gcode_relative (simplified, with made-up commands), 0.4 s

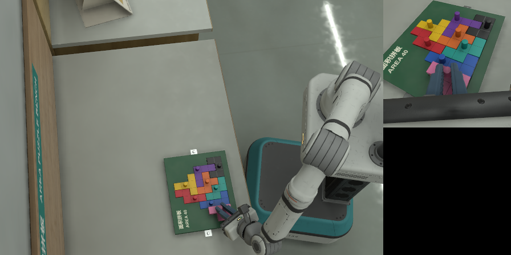R 412 370 46, 58 -55 -59, -69 -73 0, 12. Base. Camera 540 852 1676, 0 -42 -91, -99 -13 6

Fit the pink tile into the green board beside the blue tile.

G91 G1 X0.5 Y-0.7 Z-10.5 A0.0 B0.0 C0.0 S7.2
